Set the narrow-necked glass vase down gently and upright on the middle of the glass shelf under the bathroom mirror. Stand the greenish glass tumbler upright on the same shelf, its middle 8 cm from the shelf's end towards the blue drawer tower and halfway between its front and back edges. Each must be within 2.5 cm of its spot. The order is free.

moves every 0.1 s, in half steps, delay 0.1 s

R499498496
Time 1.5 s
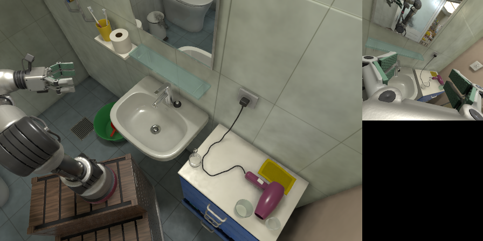C560 R394648386593526527534468412112

R505500495500502500500
R514504492502506501500
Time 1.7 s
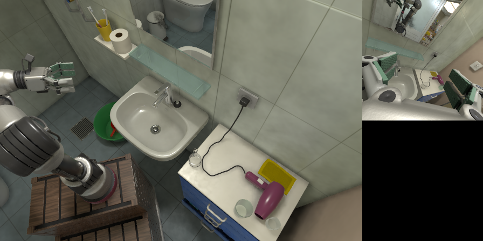C560 R394648385593526527534468412112

R532510488503514505500
R551518481506520507500
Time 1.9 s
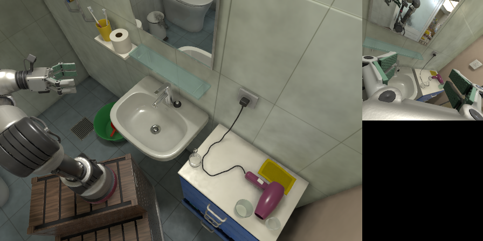C560 R396649385593526524532469411112

R566528475508526508500
R579534469509532512460
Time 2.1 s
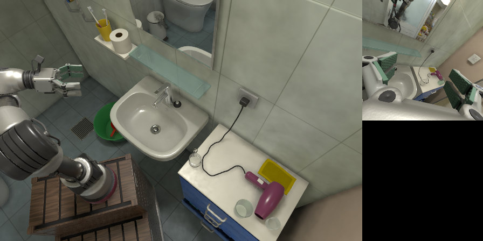C560 R402652383594528517525471408112

R585540468512536513460
R589542467511536512460
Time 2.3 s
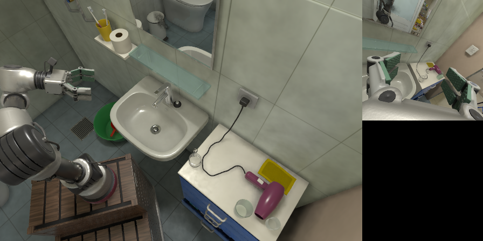C560 R411656380594532506515476404094

R589546467511536512478
R589548467514536513500
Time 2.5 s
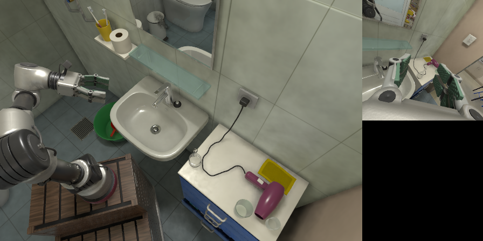C560 R421661377593536495503480402063

R589552467514534513500
R590556466513534511500
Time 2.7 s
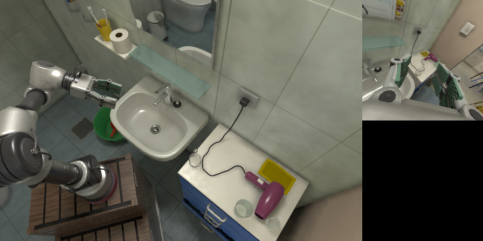C560 R430666374590541485490484402062

R590560466513532511500
R591562468514530513500
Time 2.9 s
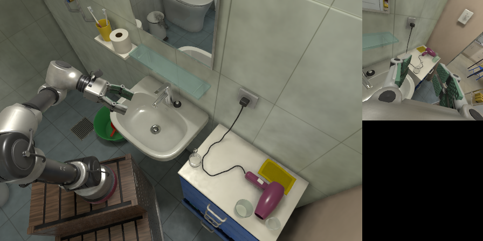C560 R440673371585546475478488403062

R589564469516528512500
R587566469516526512500
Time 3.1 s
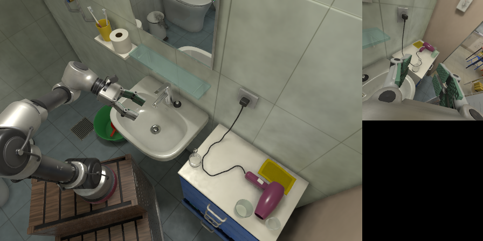C560 R450680368580551468468491406062

R583570470513522511500
R584572472513520511500
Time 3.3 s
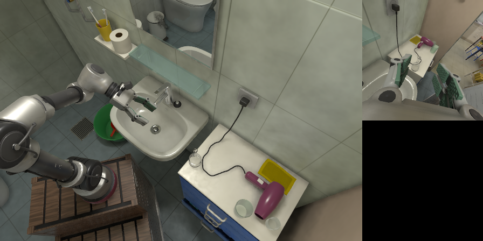C560 R459687365574557464459495409062

R582576473514520513500
R578578474516518512500
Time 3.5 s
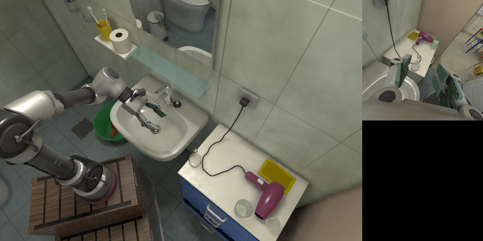C560 R468695362568561461453497412062

R576580474514516513500
R574582475514514513500
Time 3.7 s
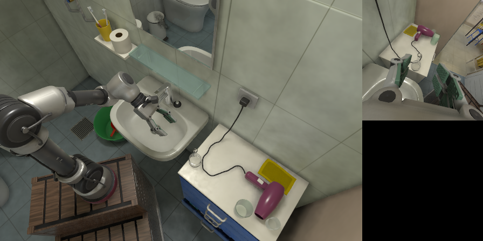C560 R476704359562567459447498415062

R567578479511512512500
R557570481511512510500
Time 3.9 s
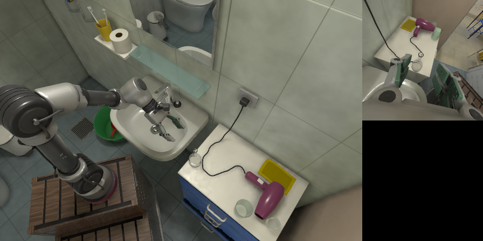C560 R484713357557572459442499419062

R542554485508508508500
R529536491505504505500
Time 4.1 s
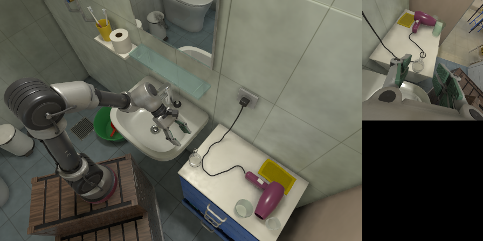C560 R490720355552575459438499421062

R513516495505502503500
R503504497
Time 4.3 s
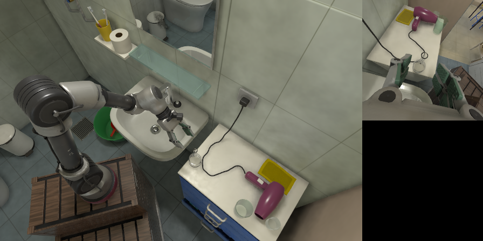C560 R492724354550576459437500422062

hold
hold
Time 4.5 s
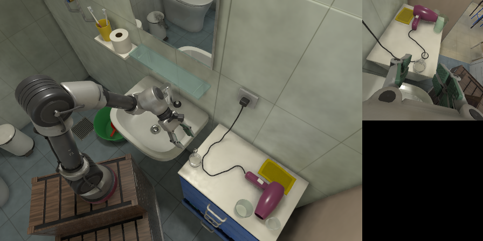C560 R492724354550577460437500422062

R500498498
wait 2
R497494497
hold
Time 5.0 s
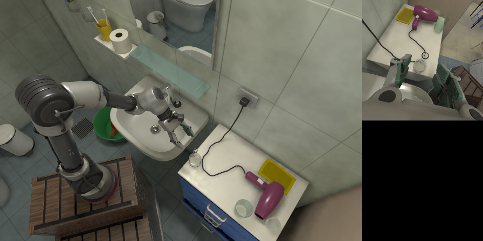C560 R492724354550577460437500422062

hold
hold
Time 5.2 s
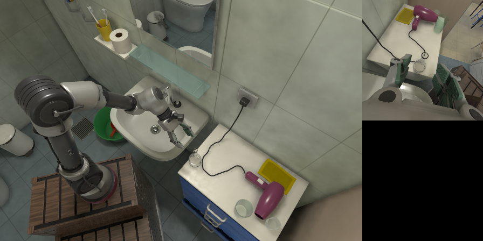C560 R492724354550577460437500422062

R504508493
R509520487
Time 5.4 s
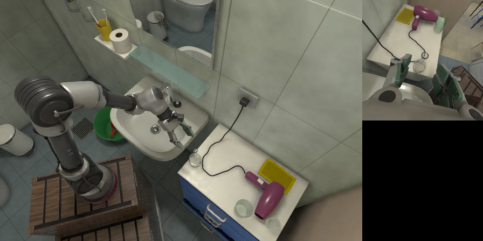C560 R492724354550577460437500422062

R519540479
R527554470500500498500
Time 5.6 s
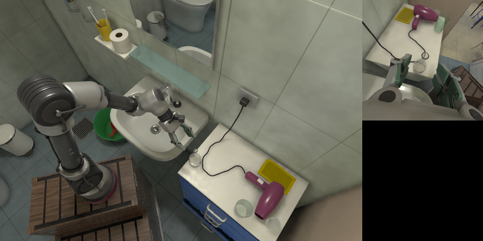C560 R493726353550577460437500422062

R531562469
R528558472
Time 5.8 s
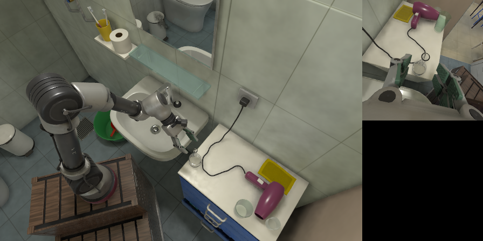C560 R496732351550577460437500422062

R519542479
R511526485
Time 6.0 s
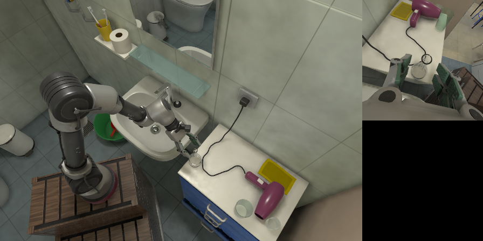C560 R500739348550577459437500422062

R504510493
hold
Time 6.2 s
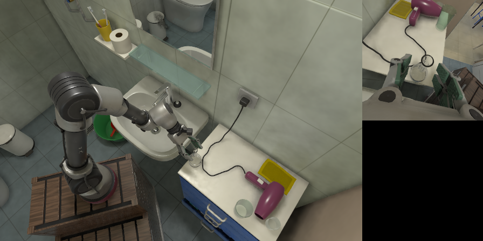C560 R501742346550577460437500422062

hold
R498496499500500500460
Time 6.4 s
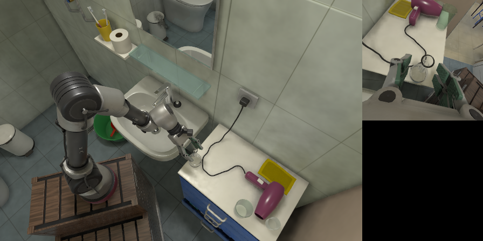C560 R501743346550577460437500422062

R498496499500500500460
R500496498500500500460
hold
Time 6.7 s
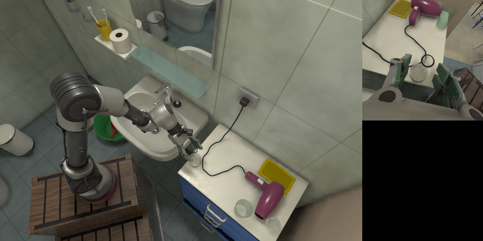C560 R501743346550577460437500422062

R500498498500500500460
R498498499500500500460
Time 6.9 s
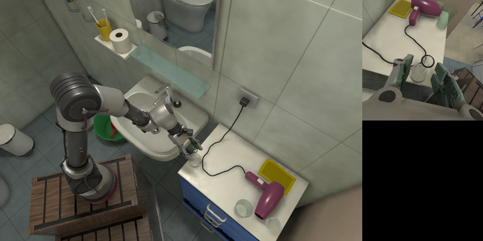C560 R501743346550577460437500422044

R498496499500500500475
R499496496
